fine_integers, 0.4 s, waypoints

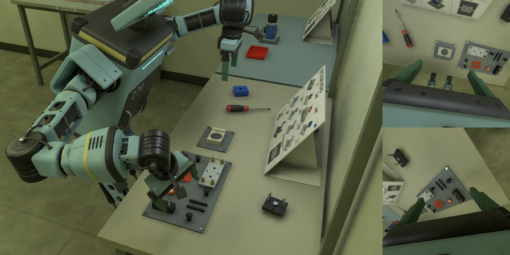R 432 -440 174, 12 37 -92, -46 -80 -38, 110. L 431 38 316, 0 0 -100, 0 -100 0, 110. Base. Camera 694 -1068 856, -28 77 -57, 94 35 1
43203,-44050,17354,-26554,6803,-341,11000,43072,3837,31608,-31407,-6,-15,11000,0,0,0

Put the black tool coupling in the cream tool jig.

49593,-36771,16732,-28266,4078,552,11000,43046,3865,31600,-31411,-4,-12,11000,12,-1,-2
